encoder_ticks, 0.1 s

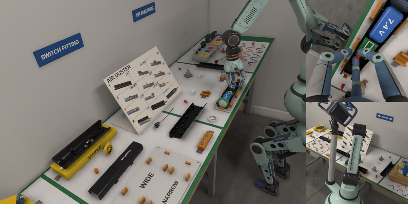R joints -45 15 122 -4 43 34, 224 273 868, -15 -3 -99, 96 23 -16, 14, tips 0 -21 147, 12 3 148, -12 3 148. Torso joints 202. Base. Camera -275 1242 1498, 65 -52 -55, -68 -72 -12
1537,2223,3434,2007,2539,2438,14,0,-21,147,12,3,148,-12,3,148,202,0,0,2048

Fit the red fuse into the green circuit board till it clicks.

1568,2270,3366,2070,2640,2365,0,0,-21,147,1,2,144,-2,2,144,202,0,0,2048
